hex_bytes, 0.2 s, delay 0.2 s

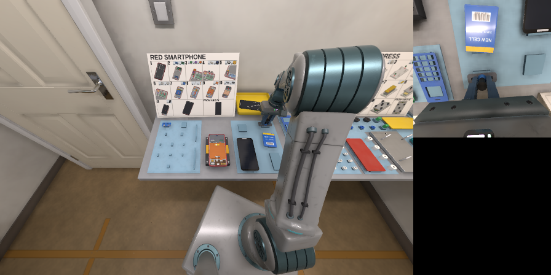R 303 529 469, 0 100 0, -100 0 -1, 19. Base. Head 26 55. Camera 552, 0 82 57, 100 0 0

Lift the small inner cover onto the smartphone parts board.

8017F37FC70E7F5800FFE800800800800800
